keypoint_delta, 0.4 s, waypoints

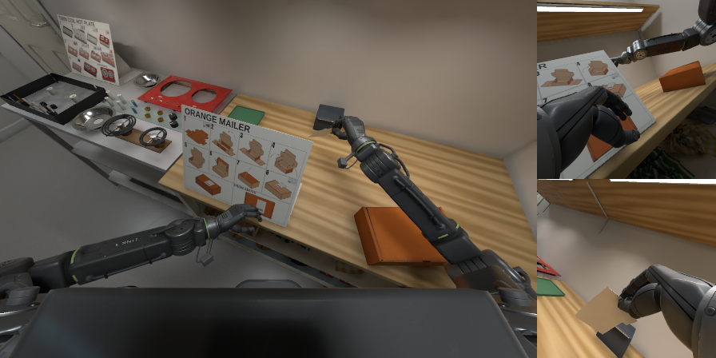R 217 398 469, -28 64 72, -4 -75 66, 0, tips 13 36 103, 17 44 105, 3 46 104, -10 41 102, -24 42 92. L -41 529 192, 66 75 6, -57 55 -61, 26, tips 13 -20 104, 17 -58 105, 3 -58 105, -10 -59 102, -23 -61 91. Base. Head 0 56. Camera 1457, 0 83 56, 100 0 0

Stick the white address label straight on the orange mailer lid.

R482496442504506494495507492t501506498i500494498m501497498r500499499l500500500 L500500500497502497502497502t500500500i500500500m500500501l500500500 B500500500
